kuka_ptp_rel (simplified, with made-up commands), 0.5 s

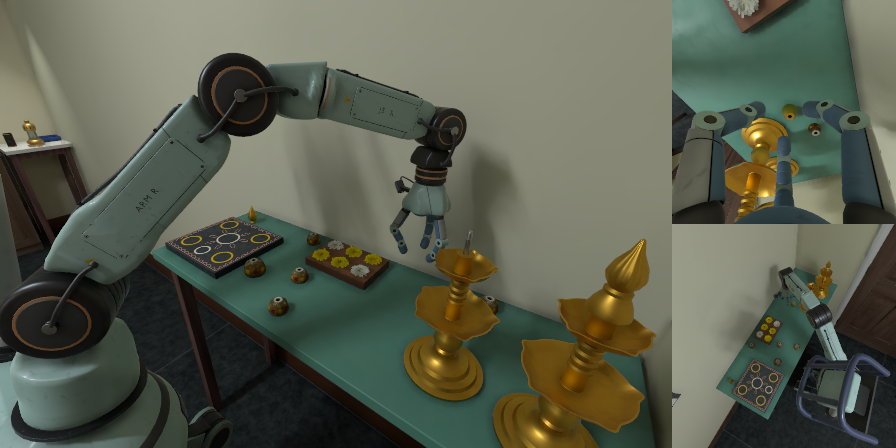R joints 33 30 66 5 76 22, 479 -312 153, -4 0 -100, 55 -83 -2, 49, tips 0 -33 146, 28 16 147, -28 17 147. Torso joints 153. Base. Camera -84 -514 489, 72 55 -44, 61 -80 0

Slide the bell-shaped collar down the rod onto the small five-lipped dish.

PTP_REL {A1 3.98, A2 8.04, A3 -0.78, A4 -0.19, A5 -6.52, A6 -17.22}
GRIP(49.6)
